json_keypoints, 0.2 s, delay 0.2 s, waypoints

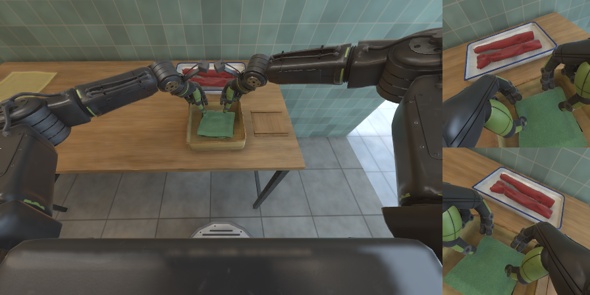R 576 -15 92, -15 32 -93, 99 8 -14, 33, tips 15 23 125, 24 70 125, 6 70 125, -10 41 66, -21 39 60. L 573 68 90, -10 -37 -92, -99 -7 14, 32, tips 15 -23 124, 24 -70 125, 6 -70 125, -10 -40 66, -22 -40 59. Base. Head 0 57. Camera 94 0 541, 54 0 -84, 0 -100 0
{"right": {"points": [594.3, -53.5, 204.2, 549.8, -16.8, 95.7, 601.9, -12.5, 88.6], "thumb": [14.9, 22.7, 124.7], "index": [23.5, 70.4, 125.4], "middle": [6.4, 70.5, 125.2], "ring": [-9.8, 40.5, 66.0], "little": [-21.4, 39.1, 59.5]}, "left": {"points": [585.3, 113.2, 200.7, 547.3, 66.4, 93.8, 598.4, 70.1, 86.5], "thumb": [15.2, -23.5, 123.8], "index": [24.0, -70.2, 125.3], "middle": [6.2, -70.3, 125.0], "ring": [-10.0, -40.0, 66.0], "little": [-21.5, -39.5, 59.2]}, "base": [0.0, 0.0, 0.000], "head": [-0.002, 0.999]}

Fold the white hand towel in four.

{"right": {"points": [582.7, -57.0, 231.8, 541.7, -21.7, 121.5, 594.1, -17.8, 115.9], "thumb": [15.1, 23.2, 124.5], "index": [24.0, 70.8, 125.2], "middle": [6.3, 70.9, 125.3], "ring": [-10.0, 40.5, 65.4], "little": [-20.7, 39.2, 58.9]}, "left": {"points": [579.6, 117.8, 226.9, 538.8, 70.6, 121.1, 590.0, 74.1, 112.5], "thumb": [15.3, -23.1, 123.8], "index": [24.0, -70.3, 125.3], "middle": [6.2, -70.4, 125.0], "ring": [-10.1, -39.8, 66.0], "little": [-21.0, -39.6, 58.6]}, "base": [-0.2, -0.7, 0.000], "head": [-0.010, 0.996]}
